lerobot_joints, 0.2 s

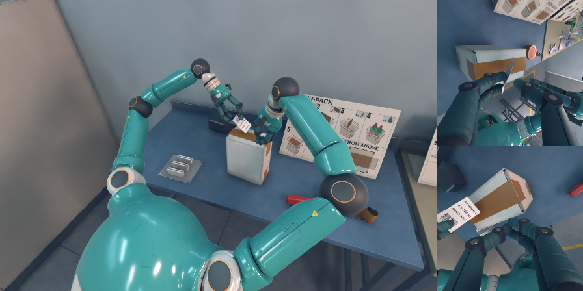R joints 154 62 -82 86 -52 89 -12, 500 -50 1115, 9 35 -93, -24 -90 -36, 0, tips 0 -5 145, 12 4 146, -12 3 146. L joints 140 72 -69 86 -49 79 -25, 533 74 1134, 11 -66 -75, 12 -74 66, 13, tips 0 15 145, 12 -14 146, -12 -18 146. Torso joints 323. Base. Camera -61 -374 1624, 56 53 -64, 65 -76 -5
{"right_j1.pos": 154.4, "right_j2.pos": 62.2, "right_j3.pos": -81.6, "right_j4.pos": 85.6, "right_j5.pos": -52.4, "right_j6.pos": 89.4, "right_j7.pos": -12.0, "right_grip.pos": 0, "right_thumb_x.pos": 0.0, "right_thumb_y.pos": -5.1, "right_thumb_z.pos": 144.7, "right_index_x.pos": 11.5, "right_index_y.pos": 3.8, "right_index_z.pos": 145.9, "right_middle_x.pos": -11.5, "right_middle_y.pos": 3.4, "right_middle_z.pos": 146.4, "left_j1.pos": 140.4, "left_j2.pos": 71.7, "left_j3.pos": -68.6, "left_j4.pos": 85.8, "left_j5.pos": -48.8, "left_j6.pos": 79.2, "left_j7.pos": -25.4, "left_grip.pos": 10, "left_thumb_x.pos": 0.0, "left_thumb_y.pos": 14.6, "left_thumb_z.pos": 144.9, "left_index_x.pos": 11.5, "left_index_y.pos": -13.8, "left_index_z.pos": 146.1, "left_middle_x.pos": -11.5, "left_middle_y.pos": -17.6, "left_middle_z.pos": 146.1, "t1.pos": 322.9, "forward.pos": 0.0, "left.pos": 0.0, "turn_left.pos": 0.0}

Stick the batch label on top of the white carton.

{"right_j1.pos": 154.4, "right_j2.pos": 62.2, "right_j3.pos": -81.6, "right_j4.pos": 85.6, "right_j5.pos": -52.4, "right_j6.pos": 89.5, "right_j7.pos": -12.0, "right_grip.pos": 0, "right_thumb_x.pos": 0.0, "right_thumb_y.pos": -3.2, "right_thumb_z.pos": 144.1, "right_index_x.pos": 11.5, "right_index_y.pos": 2.4, "right_index_z.pos": 145.9, "right_middle_x.pos": -11.5, "right_middle_y.pos": 1.4, "right_middle_z.pos": 145.4, "left_j1.pos": 140.4, "left_j2.pos": 71.7, "left_j3.pos": -68.7, "left_j4.pos": 85.7, "left_j5.pos": -48.8, "left_j6.pos": 79.2, "left_j7.pos": -25.4, "left_grip.pos": 11, "left_thumb_x.pos": 0.0, "left_thumb_y.pos": 15.3, "left_thumb_z.pos": 145.4, "left_index_x.pos": 11.5, "left_index_y.pos": -13.9, "left_index_z.pos": 146.0, "left_middle_x.pos": -11.5, "left_middle_y.pos": -18.1, "left_middle_z.pos": 147.1, "t1.pos": 322.8, "forward.pos": 0.0, "left.pos": 0.0, "turn_left.pos": 0.0}
